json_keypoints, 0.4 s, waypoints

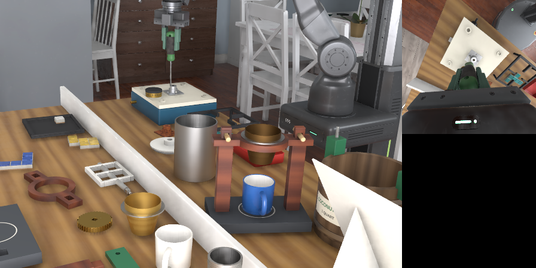R 443 -400 1010, 0 0 -100, -61 79 0, 33. Base. Camera 1314 1323 1403, -47 -81 -34, -87 49 4
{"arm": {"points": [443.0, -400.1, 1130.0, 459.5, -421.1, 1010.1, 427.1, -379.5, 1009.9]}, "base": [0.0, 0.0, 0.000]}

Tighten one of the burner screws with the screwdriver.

{"arm": {"points": [439.8, -400.1, 1126.2, 437.0, -410.3, 1006.2, 442.9, -390.8, 1006.2]}}
